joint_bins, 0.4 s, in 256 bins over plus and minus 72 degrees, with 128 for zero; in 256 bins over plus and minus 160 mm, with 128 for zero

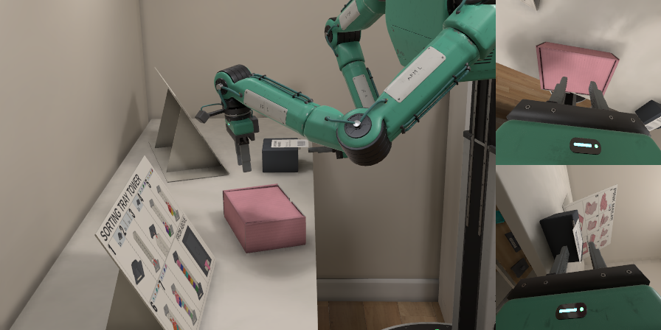R joints 8 64 -101 107 -72 -103 50, 261 -430 78, 95 -30 -8, 8 -2 100, 40. L joints 50 8 -59 82 50 -106 58, 575 -15 185, -9 0 -100, -1 -100 0, 44. Torso joints 811. Base. Camera 980 1708 812, -22 -92 -34, -97 24 -3

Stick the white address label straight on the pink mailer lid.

129 128 129 126 128 128 129 3 128 128 128 128 128 128 128 102 128 128 128 128
